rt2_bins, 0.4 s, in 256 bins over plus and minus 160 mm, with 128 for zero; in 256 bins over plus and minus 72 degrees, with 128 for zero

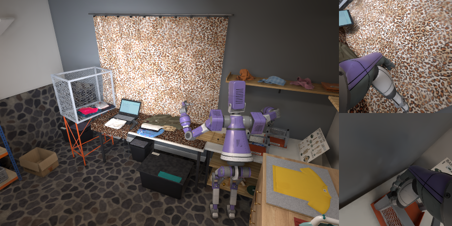R 551 -561 157, 0 0 -100, 7 -100 0, 13, tips 16 31 124, 24 59 125, 7 59 125, -10 43 55. L 559 412 422, 67 -74 -2, -74 -67 0, 96, tips 15 12 123, 21 -106 124, 4 -106 125, -13 -107 122. Base. Camera -1641 557 1340, 90 4 -43, 4 -100 1

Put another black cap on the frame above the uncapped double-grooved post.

0 128 128 128 128 128 128 179 128 120 128 128 136 128 128 138 128 128 128 131 128 128 128 128 128 128 0 128 128 128 128 128 128 128 128 128 128 128 128 128 128 128
